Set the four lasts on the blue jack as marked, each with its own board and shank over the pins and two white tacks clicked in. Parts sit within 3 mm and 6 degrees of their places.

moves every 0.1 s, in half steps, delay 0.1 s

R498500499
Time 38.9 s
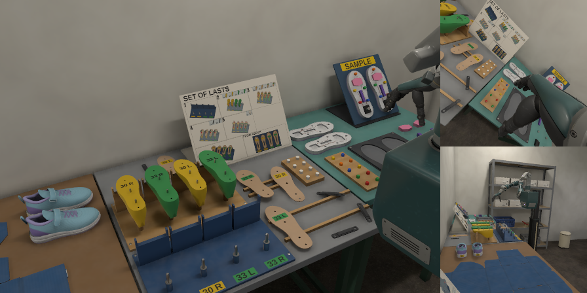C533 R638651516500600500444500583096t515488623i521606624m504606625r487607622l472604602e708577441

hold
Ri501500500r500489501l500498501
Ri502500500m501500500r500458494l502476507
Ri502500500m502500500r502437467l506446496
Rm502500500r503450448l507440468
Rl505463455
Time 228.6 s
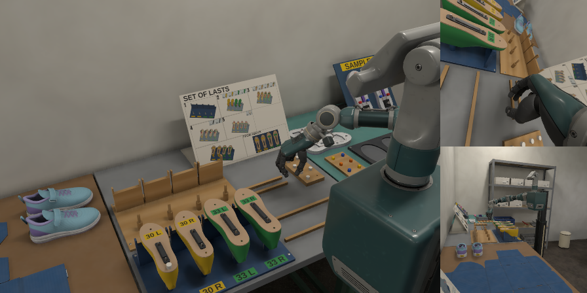C533 R558702516501600500400501504020t515529624i524564625m506564626r490540566l479539560e652639478

R565536566502506500500
R559536561
R547534548500504500500
R531528531
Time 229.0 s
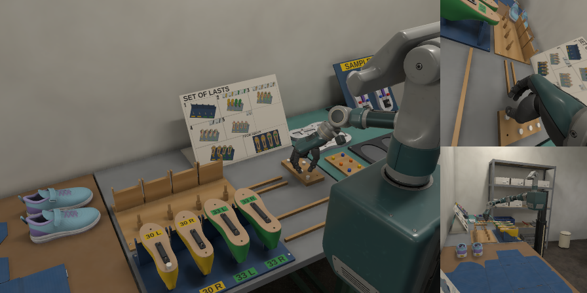C533 R572710531500600500400500508020t515529624i524564625m506564626r490540566l479539560e653642477

R516518514
R505506503
R500500498
hold
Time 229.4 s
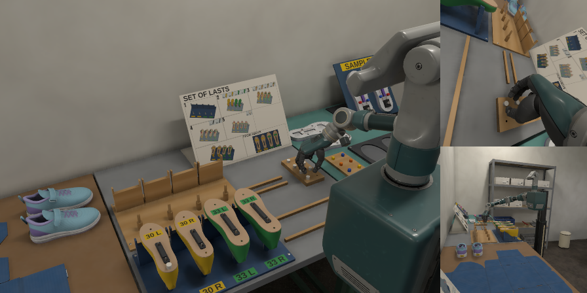C533 R576714536500600500400500510020t515529624i524564625m506564626r490540566l479539560e652644477

hold
hold
hold
R497496497
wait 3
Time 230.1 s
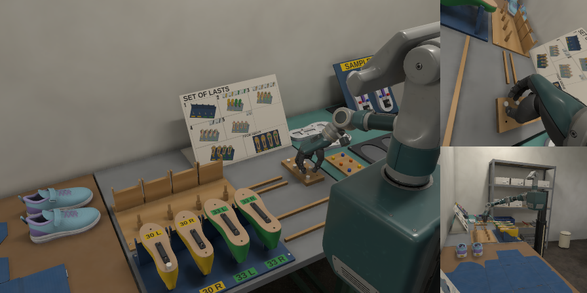C533 R576714536500600500400501510020t515529624i524564625m506564626r490540566l479539560e652644477

R499514496
R499530496
R499532496
R499524496
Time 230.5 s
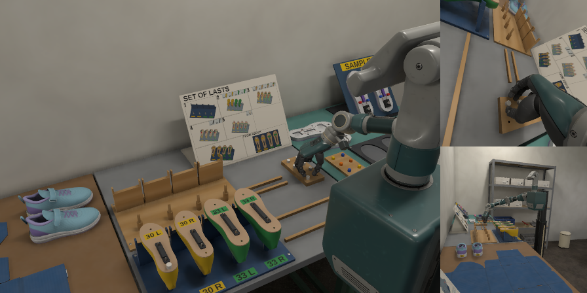C533 R576719536501600499400501510020t515529624i524564625m506564626r490540566l479539560e651645477

R499514496
hold
hold
Rt500503500i500497500m500497500
Rt500505500i500495500m500495500
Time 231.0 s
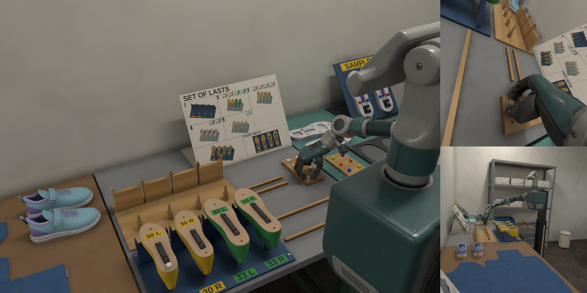C533 R576721536500600500400500510019t515529624i524564625m506564625r490540566l479539560e651647477

Ri500495500m500495500
Rt500505500i500495500m500495500
Rt500504500i500495500m500495500
Rt500505500i500494500m500495500
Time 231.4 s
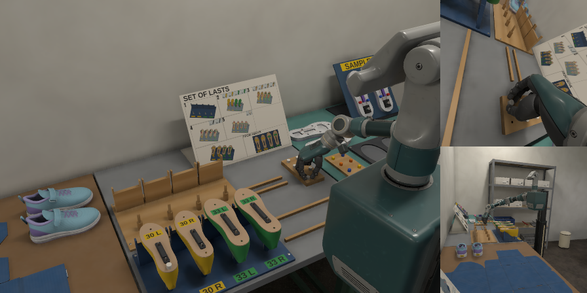C533 R576721536500600500400500510009t516534625i524558626m506558626r490540566l479539560e650647477

Rt499500500i500494500m500500499
Rt500505498i499498499m500498498
Rt500510497i499498498m500496498r500500498l500500498
Rt501514495i499496497m500493497r500500497l501500497
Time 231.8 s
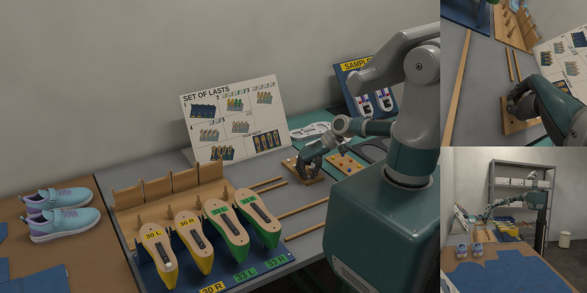C533 R576721536500600500400500510007t515535625i524555626m506557625r490540566l479539559e650647477

Rt501513496i499495498
Rr500500497l501501497
Rt501511496r500500497
Rl500500498
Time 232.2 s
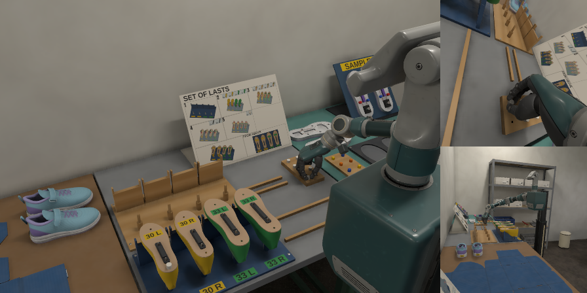C533 R576721536500600500400500510005t515536624i524555625m507557625r490540562l479540556e650647477

Rr500500497l500500498
R500498498
R500486498r500501497l500501498
R497472497e503484503
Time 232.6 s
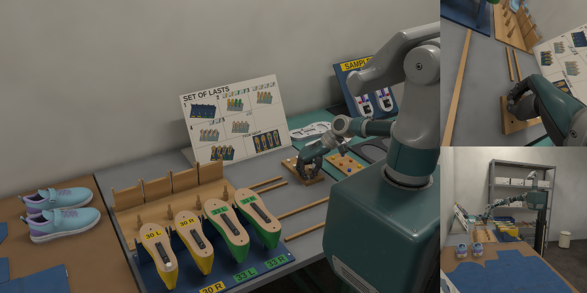C533 R576721536500600500400501510005t516536624i524555625m507557625r490540559l479540553e650647477

R489450490
R477432481502498500500t501511497r499501499l500501499
R454428466
R434434453500496500500
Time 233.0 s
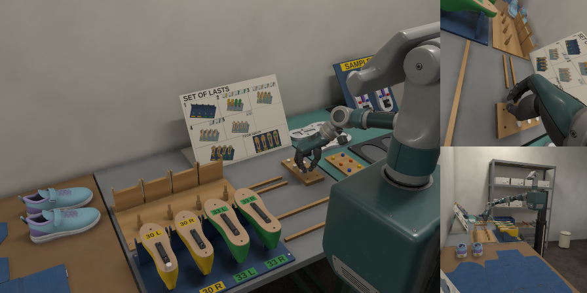C533 R572709533501600501400501509005t516536624i524555625m507557625r490542557l478541552e652642477

R422446446498494500500r500501499
R417454443499494502500
R417462441500494502500e472490518
R416466439500494500500
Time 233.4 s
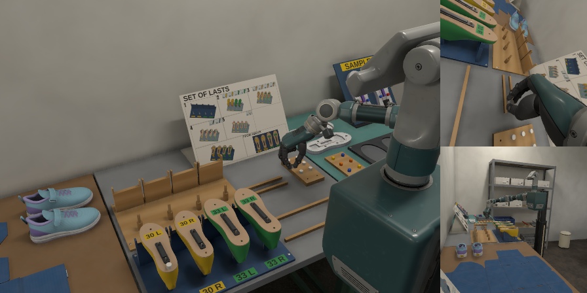C533 R555698522500600500400500505005t516536624i524555625m507557625r490542556l478541551e650640480

R414470440500494500500
R414474438500494500500
R414476438500496502500
R412476438500496502500
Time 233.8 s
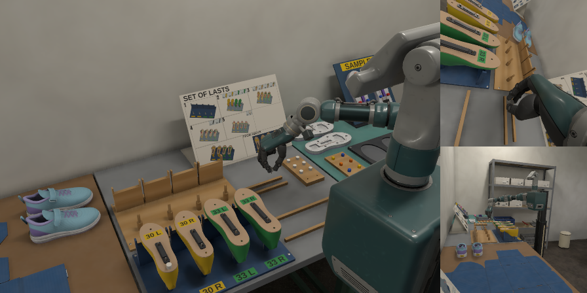C533 R537692509500600500400500501005t516536624i524555625m507557625r490543556l478541551e640639484

R412480438500494500500e431498520
R412482438500494500500e428494518
R412484438500494502500e427496515
R413486436499494502500
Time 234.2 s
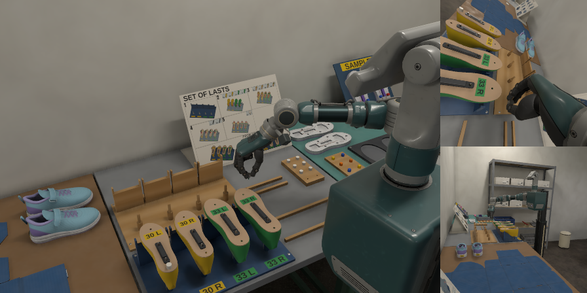C533 R517688496500600500400500497005t516536624i524555625m507557625r490543556l478541551e625638489

R414486438500494502500
R412488438500494500500
R411490436500494500500
R411492436500494502500e414496493
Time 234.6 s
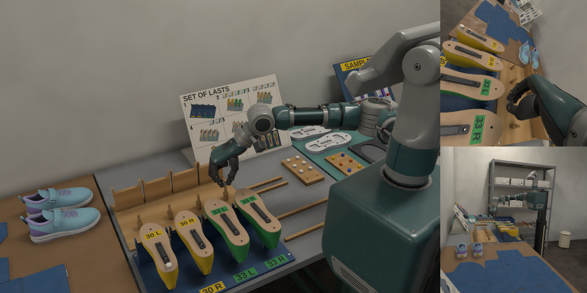C533 R498685483499600499400499492005t516536624i524555625m507557625r490543556l478541551e607639490

R412494438500494502500
R412494438500494502500
R411496436500496502500
R411498436500496502500
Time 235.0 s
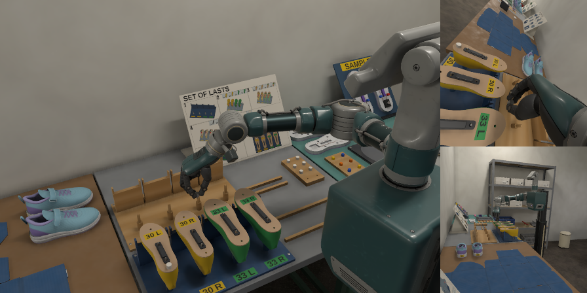C533 R479684470499600499401498487005t516536624i524555625m507557625r490543556l478541551e587638488

R413502436500494502500e408500462
R414506438500494502500e408498456
R417512441500494502500e413500450
R426520447e422512448
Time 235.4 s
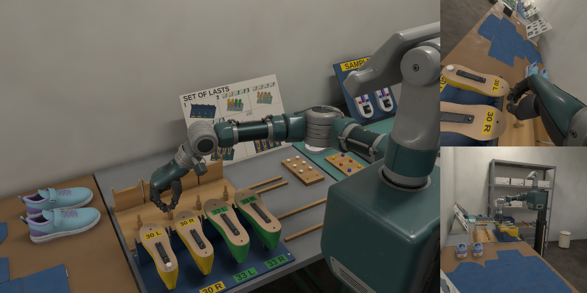C533 R459685456498600499401498483005t516536624i524555625m507557625r490543556l478541551e567638479

R449524462500498502500e448516460
R474524478500498502500
R492516492
hold
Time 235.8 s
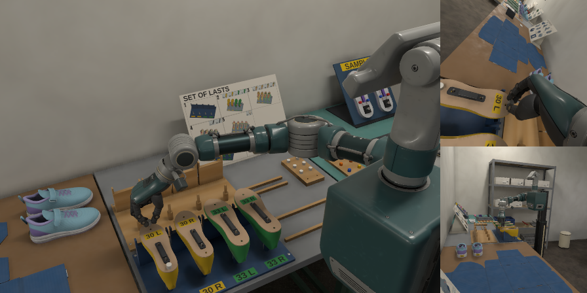C533 R449690449498600499402498481005t516536624i524555625m507557625r490543556l478541551e556640471

hold
hold
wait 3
R504500499
hold
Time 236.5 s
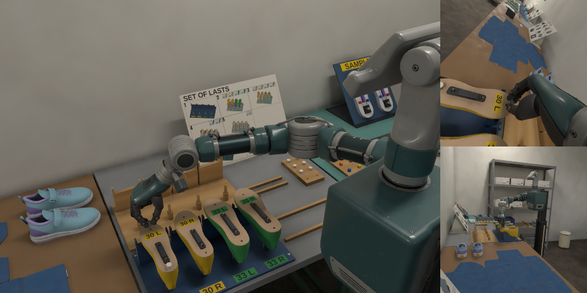C533 R449691449498600499402497481005t516536624i524555625m507557625r490543556l478541551e556641471

hold
hold
R500500498
R500502498500500498500
R499502496
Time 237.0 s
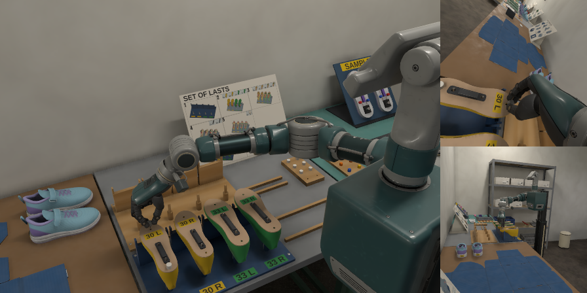C533 R450691450498600499402497481005t516536624i524555625m507557625r490543556l478541551e556641471

R499504496500500498500
R500504498
R501504498
R501506498
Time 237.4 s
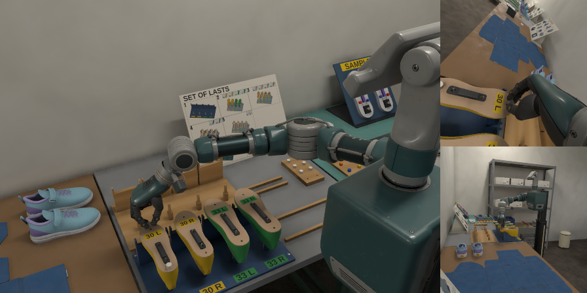C533 R449692449499600498402499481005t516536624i524555625m507557625r490543556l478541551e555641470

R501508498
R501508498
R501508498
R500510498t499511496m499495498
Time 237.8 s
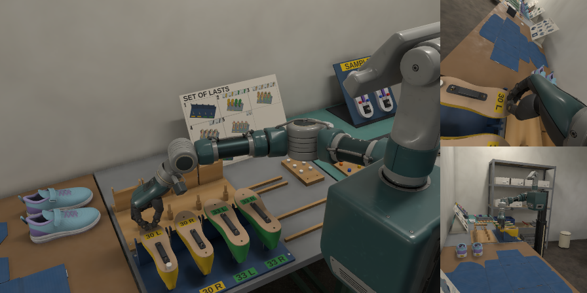C533 R449693449499600498402499481005t516536624i524555625m507556625r490543556l478541551e555642470

hold
hold
R501500498
hold
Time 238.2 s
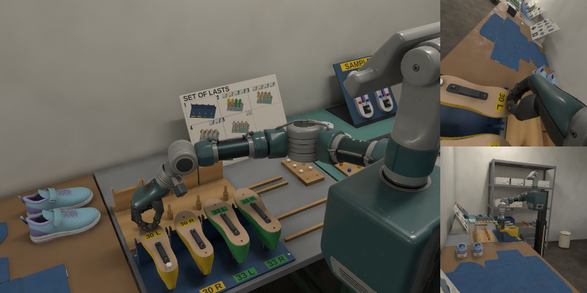C533 R449694449499600498402499481005t516536624i524555625m506556625r490543556l478541551e555643470

hold
hold
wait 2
R497500497
Rt500508498m500496499
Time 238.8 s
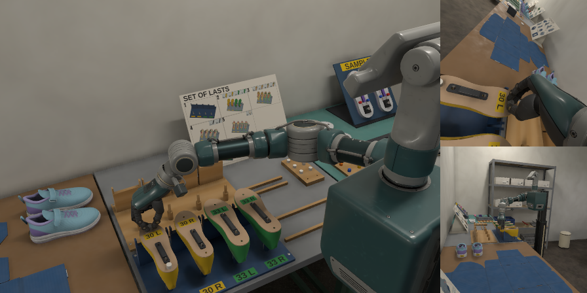C533 R449694449499600498402499481005t515536624i524555625m506556625r490543556l478541551e555643470

R497500497t500503499i500499499m500499499
Rt500499500i500501500m500501500
Rt500499500i500502500m500502500
Rt500499500i500502500m500502500
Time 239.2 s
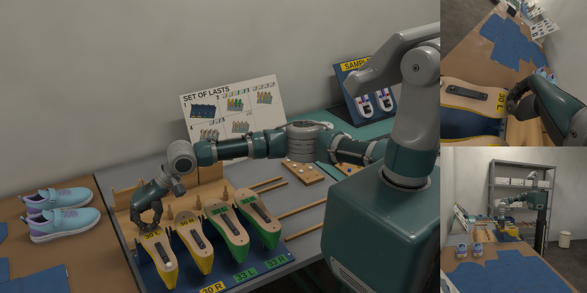C533 R449694449499600498402499481008t515534624i524556625m506557625r490543556l478541551e554643469

Rt500498500i500503500m500503500
Rt500497499i500503500m500503500
hold
Rt500499500i500503500r500499502l500499502
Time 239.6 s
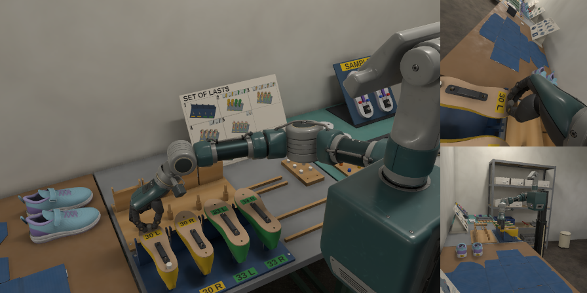C533 R449695449499600498402499481013t515532624i524559625m506561625r490543556l478541551e554643469

Rt500500501m500501500r500499504l501497503
R501496498r500497505l501498505
R498480499502500500500r500499506l500500504
R492466500503500497500l500500503
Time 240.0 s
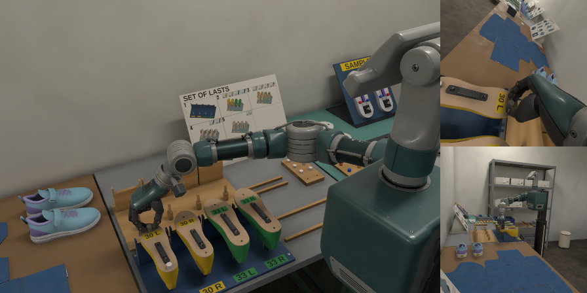C533 R449694449499600499402499481016t515531625i524562625m506562625r490540561l479539556e554643469

R493474498r500501503
Rr500500502l500500502
Rr500500502
Rt500504500i500498500m500497500l501500502
Rt500506500i500495500m500495500
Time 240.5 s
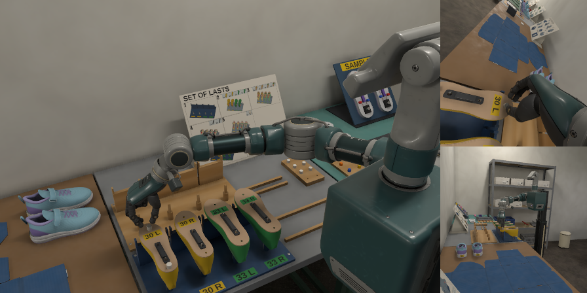C533 R447690449500600500402500481016t515531625i524562625m506562625r490540565l478539559e553640468

Rt500506500m500495500
Rt500506500i500495500m500495500
Rt500506500i500495500m500495500
Rt500505500i500495500m500495500
